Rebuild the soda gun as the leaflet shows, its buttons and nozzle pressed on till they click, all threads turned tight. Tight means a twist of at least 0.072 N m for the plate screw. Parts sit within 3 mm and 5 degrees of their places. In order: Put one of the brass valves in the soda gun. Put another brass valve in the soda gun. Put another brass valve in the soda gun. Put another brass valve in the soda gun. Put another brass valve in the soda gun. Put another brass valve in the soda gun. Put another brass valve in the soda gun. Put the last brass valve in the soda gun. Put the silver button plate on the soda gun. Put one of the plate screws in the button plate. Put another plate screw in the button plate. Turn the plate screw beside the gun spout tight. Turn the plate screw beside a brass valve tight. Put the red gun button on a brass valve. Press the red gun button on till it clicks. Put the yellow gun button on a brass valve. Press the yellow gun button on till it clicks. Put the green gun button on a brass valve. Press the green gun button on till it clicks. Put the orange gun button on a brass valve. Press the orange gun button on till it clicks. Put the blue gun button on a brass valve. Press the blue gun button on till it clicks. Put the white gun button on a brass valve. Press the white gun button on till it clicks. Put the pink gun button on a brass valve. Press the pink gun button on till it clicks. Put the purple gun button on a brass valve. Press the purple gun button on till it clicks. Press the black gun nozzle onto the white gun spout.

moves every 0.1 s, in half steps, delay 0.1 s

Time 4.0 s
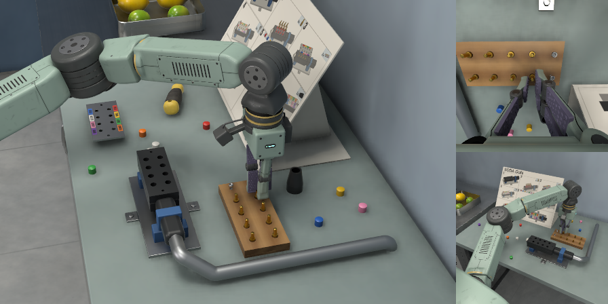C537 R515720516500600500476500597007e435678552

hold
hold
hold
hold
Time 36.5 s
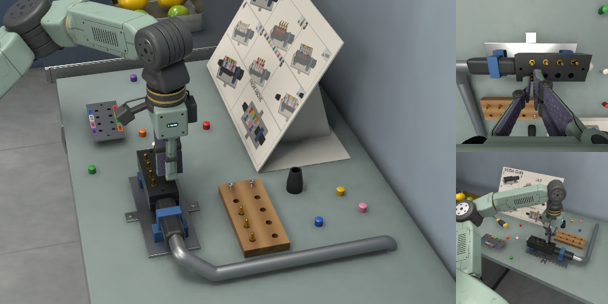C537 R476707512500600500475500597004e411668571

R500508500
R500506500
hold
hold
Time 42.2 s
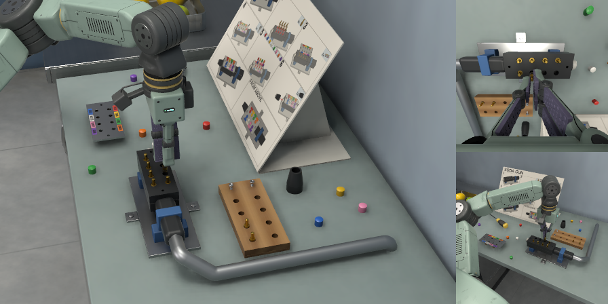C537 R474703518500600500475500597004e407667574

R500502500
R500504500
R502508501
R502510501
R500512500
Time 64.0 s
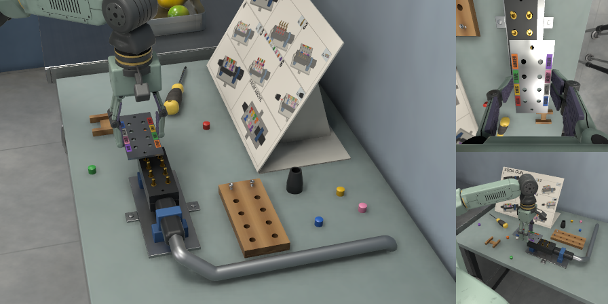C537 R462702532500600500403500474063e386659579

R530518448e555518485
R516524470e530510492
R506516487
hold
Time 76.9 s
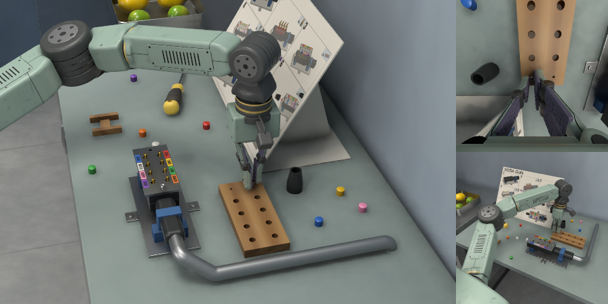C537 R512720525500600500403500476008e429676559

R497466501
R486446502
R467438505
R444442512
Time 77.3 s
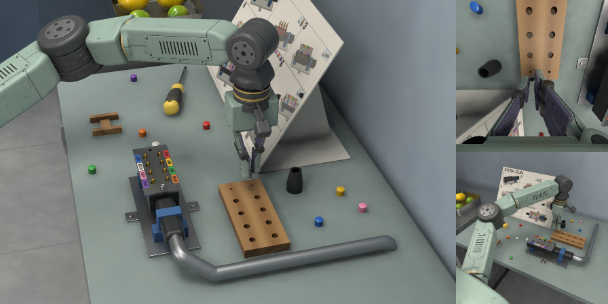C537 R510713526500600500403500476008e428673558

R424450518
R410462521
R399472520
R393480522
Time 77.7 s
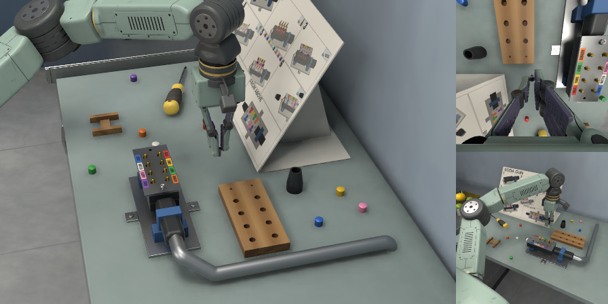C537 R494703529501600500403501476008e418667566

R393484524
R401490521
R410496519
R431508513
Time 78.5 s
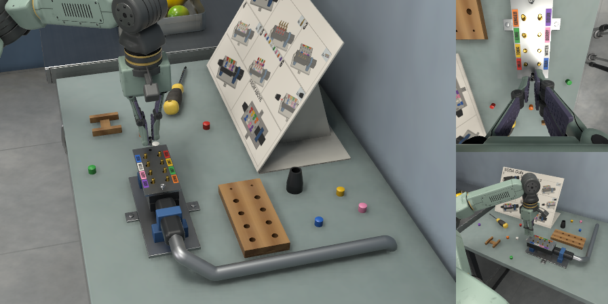C537 R465703535500600500403500476008e391667582

R500500500
hold
R500504500
R500508500
R500510500
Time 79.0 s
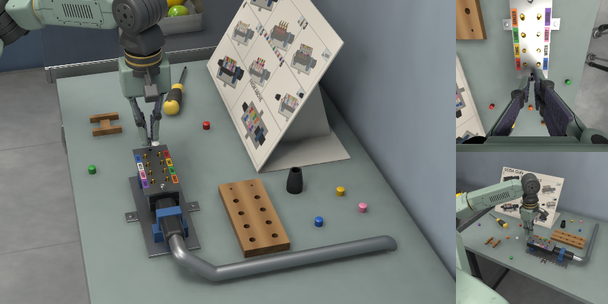C537 R465703535500600500403500476008e391668582

R500510500
R502510501
R502510501
R500510500
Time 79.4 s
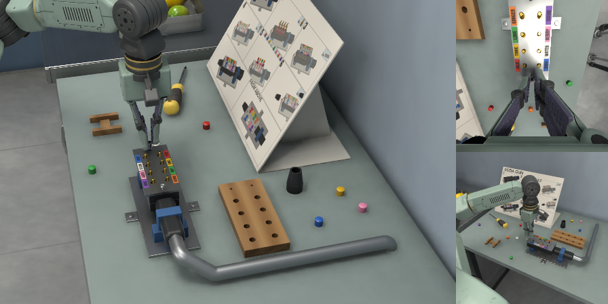C537 R465705535500600500403500476008e391669582

R500510500
R500510500
R500510500
R500508500
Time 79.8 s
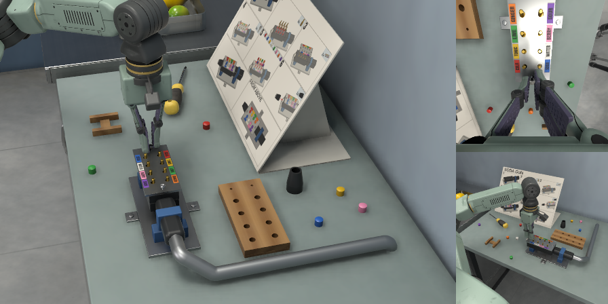C537 R465707535500600500403500476008e391670582

hold
hold
R502502501500550500500e504506500
R505502502500600500500e507506499
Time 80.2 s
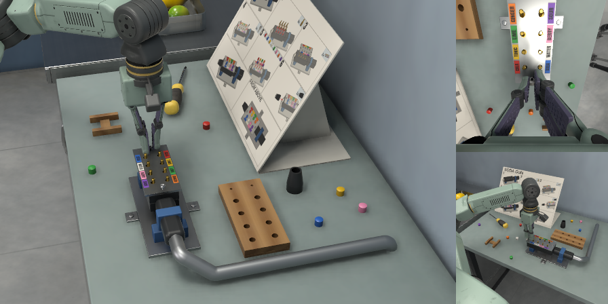C537 R465708535500600500402500478008e391670583

R506502501500626500500e508502497
R507502499502630501500e508500497
R508502497500630500500e506496496
R506502496500612500504e503496497
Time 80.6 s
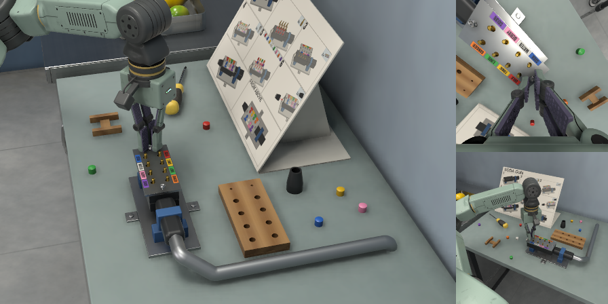C537 R466708535500600500420500560008e393671582

R503502499501528498500
R498502504501438498500
R496502505500384500500
R494502504500372500500
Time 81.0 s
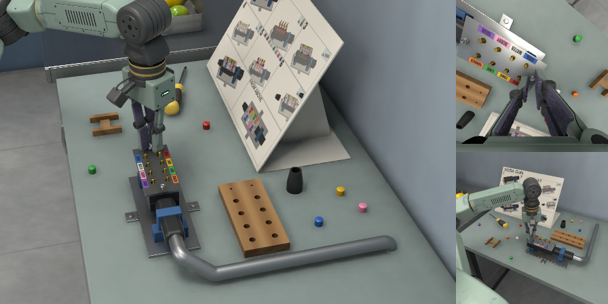C537 R466708535500600500421500562012e391668581

R495502502500372500500e483476494
R493502501500390500488e493496501
R500500500500472500500
R504498500500564500500
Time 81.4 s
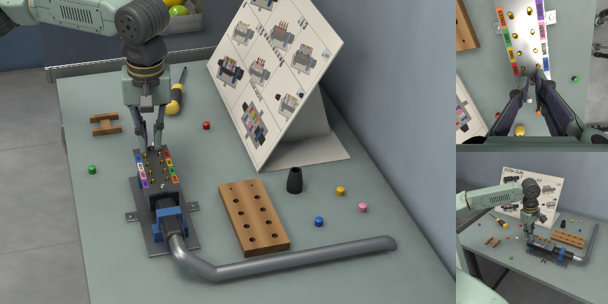C537 R465708536500600500401500487010e388662580

R507500499500618500500
R506500496500626500500e525542507
R506500496500630500500e514520502
R504500495500610500510
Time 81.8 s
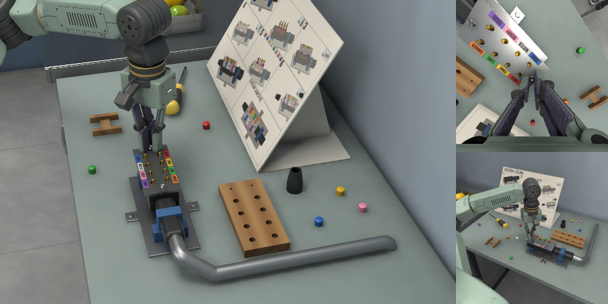C537 R466708535500600500420500560008e392670582

R501500498500528500504
R497500501500436500500
R494498504500384500500e474452490
R494498504500374500500
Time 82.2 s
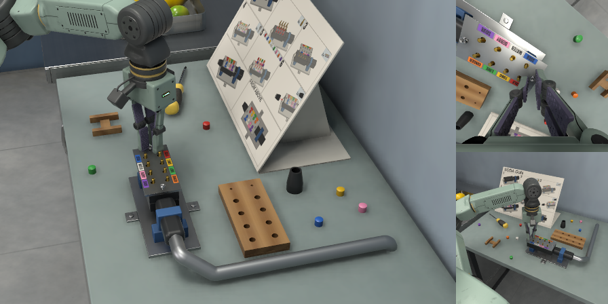C537 R466708535500600500421500561012e393670582

R495500502500374500500e475460491
R495500502500388500488e486486498
R498500499501470498500
R504500500498562499500
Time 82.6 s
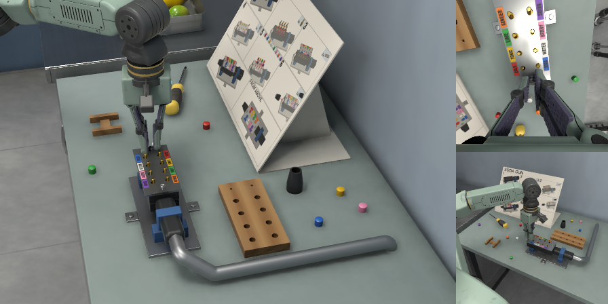C537 R465708536500600500401500487009e388662580

R507500499500618500500
R508500497500628500500
R506500496500628500500e514518502
R504500495500612500510
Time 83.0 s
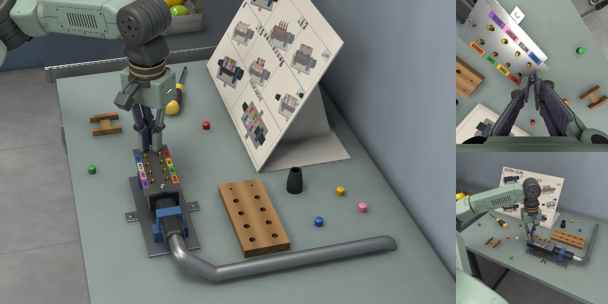C537 R466708535500600500420500560008e393671582

R501500498500528500504e496490498
R499500502498436499500
R495500506500382500500
R494500504500374500500e471448487
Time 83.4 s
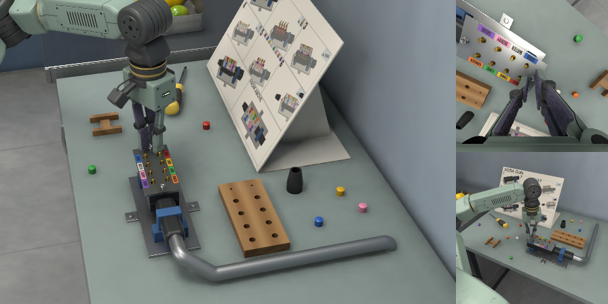C537 R466708535500600500421500562012e392669582

R493500501500374500500e479468493
R493500501500388500488e486486498
R498500499498472499500
R504500500500562500500
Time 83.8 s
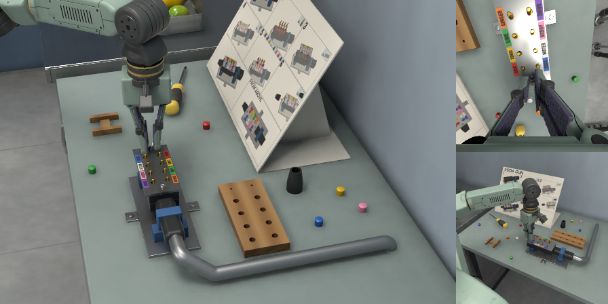C537 R465708535500600500401500487009e388662580

R507500499500614500500
R507500499500628500500
R506500496500630500500e514518502
R506500496500620500500
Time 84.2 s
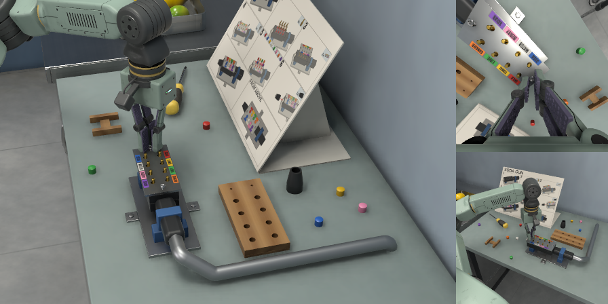C537 R466708535500600500420500560008e392670582

R503500497500578500500e506506501
R503500499500532500500
hold
hold
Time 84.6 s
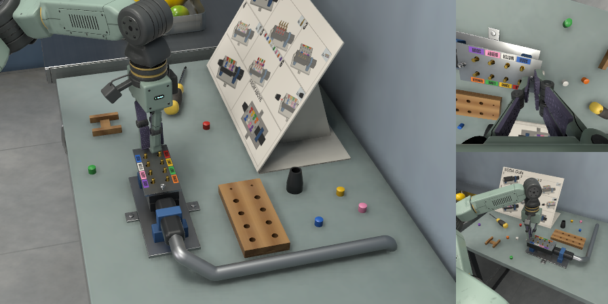C537 R466708535500600500456500590008e394672582

R499500502500448500510
R498498504500398500504
R496498505500372500500
R494498504501370498500
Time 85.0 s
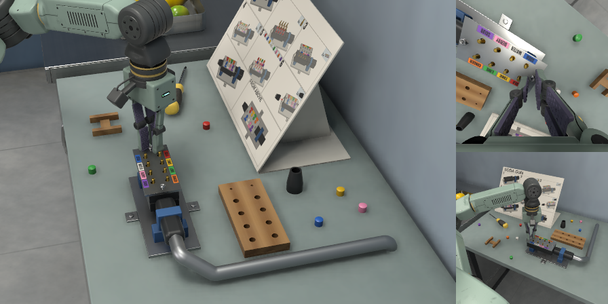C537 R466708535499600500422500562012e392669582

R493500501501372498500e478472495
R493500501500388500488
R498500499498470499500
R504500500500562500500
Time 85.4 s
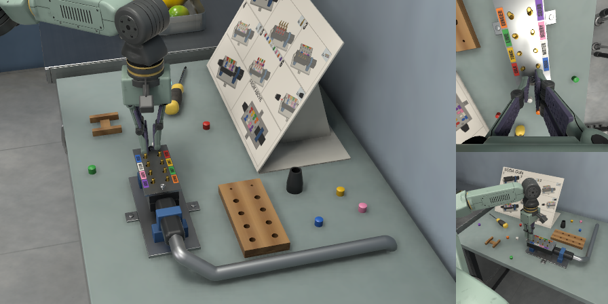C537 R465708535500600500401500487009e388662580

R507500499500616500500
R507500499500628500500
R506500496500626500500e518528504
R506500496500612500510e511512500
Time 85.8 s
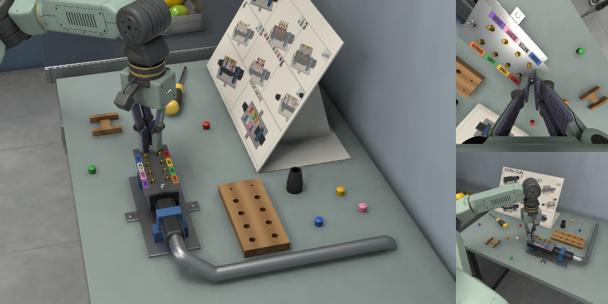C537 R466708535500600500420500560008e392670582

R503500499500528500504
R499500502500438500500
R494500504500382500500e472450489
R492500503500374500500
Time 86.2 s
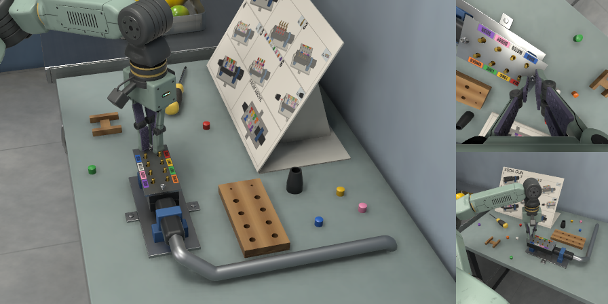C537 R466708535500600500422500562012e392669582

R492498503500370500500e480474495
R495500502500388500488
R500500500498474499500
R503500499500564500500
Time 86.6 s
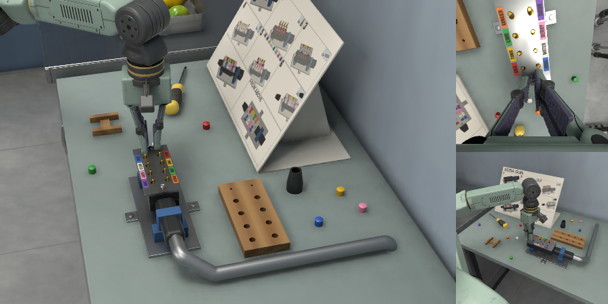C537 R465708535499600500401499487009e388662580

R507500499500616500500
R508500497500628500500
R506500496500626500500e515526505
R504500495500610500510e506508501
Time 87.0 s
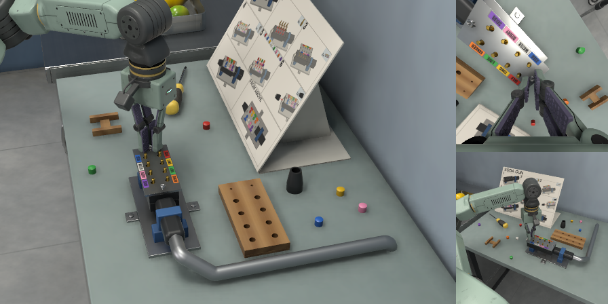C537 R466708535500600500420499561008e392669582

R501500498500526500504
R499500502498438499500
R496500505500384500500
R494500504500372500500
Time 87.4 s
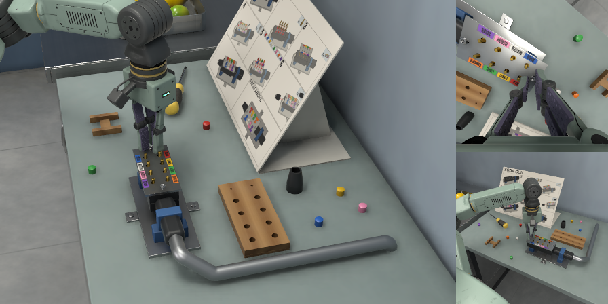C537 R466708535500600500421500562012e392668582

R492498503501374498500e481474494
R493500501501388498488e488494501
R498500499500472500500
R504500500499564502500
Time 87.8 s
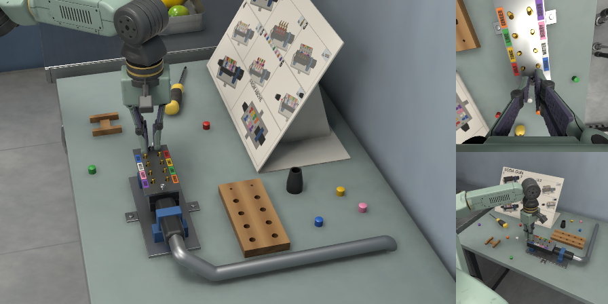C537 R465708535500600500401500487009e388663580

R507500499499618502500
R507500499500626500500e525544509
R506500496498628499500e514520502
R504500495498612499510
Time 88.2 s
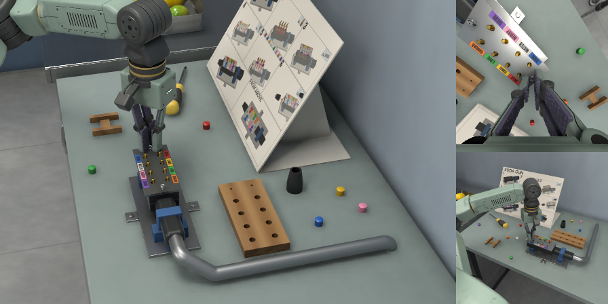C537 R466708535500600500420500560008e393670582

R503500499500528500504
R499500502500438500500e485472495
R496500505500384500500
R493502506501372498500
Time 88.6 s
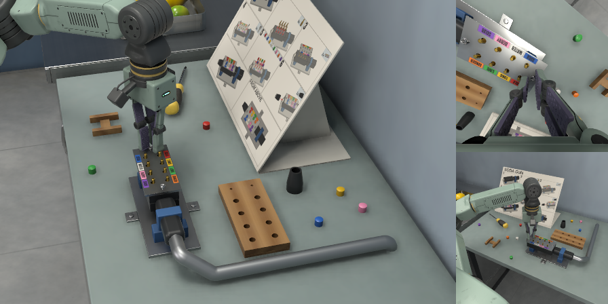C537 R466708535500600500422500563012e393670582

R493500501501370498500e475462491
R493500501500388500488e487486499
R498500499500474500500
R504500500500562500500
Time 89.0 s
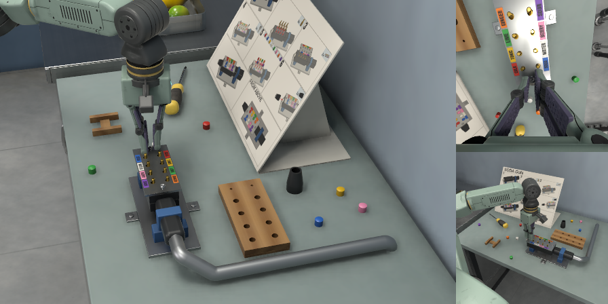C537 R465708535500600500401500487009e388662580

R507500499500616500500
R507500499499628502500e523542508
R506500496500630500500e513518501
R506500496500618500500
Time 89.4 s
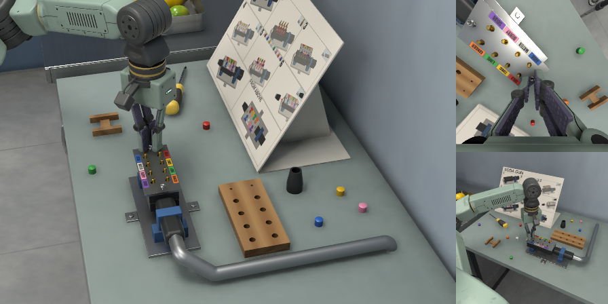C537 R466708535499600500421499561008e392670582

R503500497500576500500
hold
R502500501498506499500
hold
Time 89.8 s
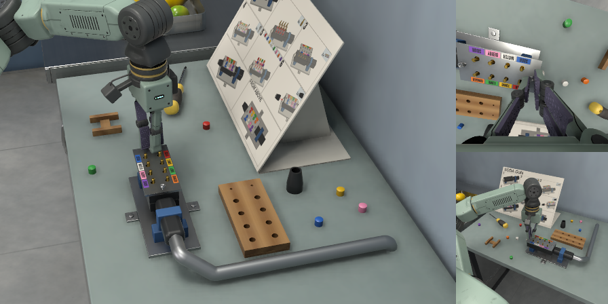C537 R466708535500600500455500589007e394673582

hold
R499500502500450500510e488476497
R498502504501400498504
R496502505502372501500
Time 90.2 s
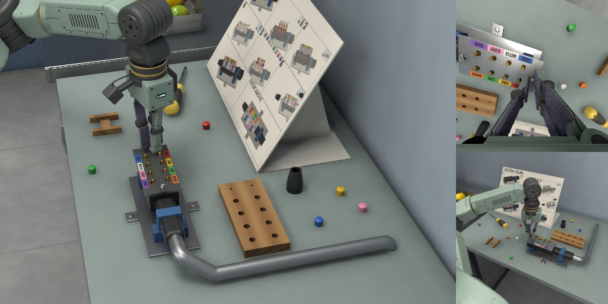C537 R466708535500600500438500578012e394672582

R494500504500370500500
R493500501500372500500e479470493
R493500501501386498488e484484497
R498500499500472500500
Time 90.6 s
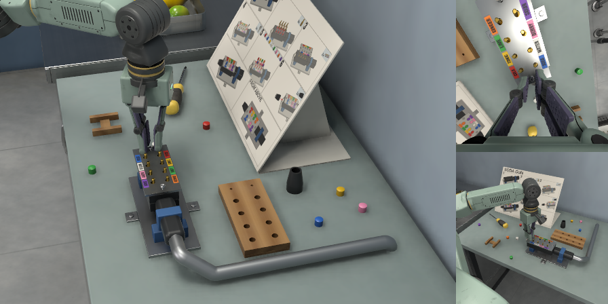C537 R465708535500600500400500501011e389663580

R504500500500564500500
R507500499500616500500
R507500499500624500500
R506500496500628500500e514518502
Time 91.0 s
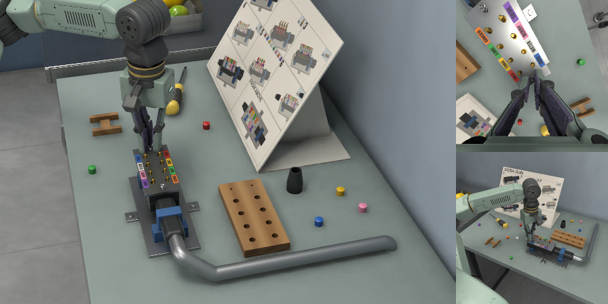C537 R466708535500600500408500540008e391668582

R506500496500612500510
R503500499500528500504e497488497
R499498502500438500500
R493500506500382500500
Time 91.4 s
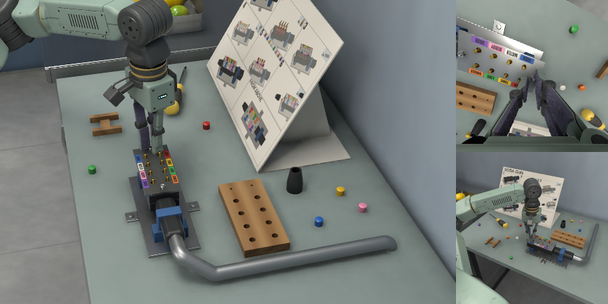C537 R467708535500600500437500577012e393671582

R492500503498372499500
R493500501498374499500e479470493
R495500502500390500488e488484497
R500500500500470500500
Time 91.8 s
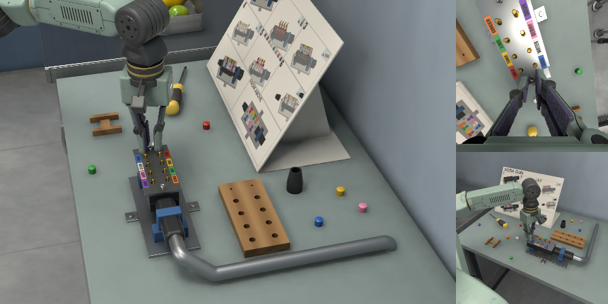C537 R465708535500600500400500500011e388663580

R504500500500564500500
R507500499500618500500
R508500497500628500500
R506500496500630500500e514518502
